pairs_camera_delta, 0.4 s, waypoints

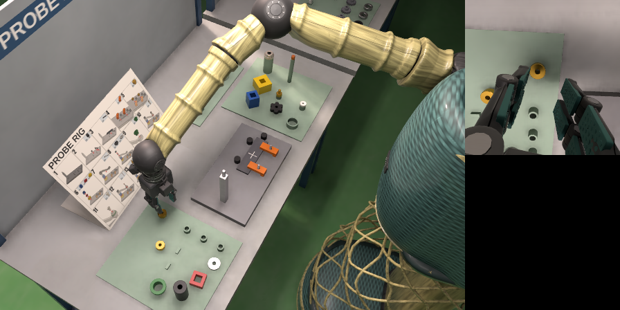R -212 134 1332, 1 56 83, 68 -61 40, 43. Base. Camera 1281, 1 -56 -83

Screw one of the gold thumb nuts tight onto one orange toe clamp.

position x=-10 y=+44 z=+58 rotation rx=+0.4 ry=+0.4 rz=+1.4 | base forward=+0 left=+0 turn_left=+0.0
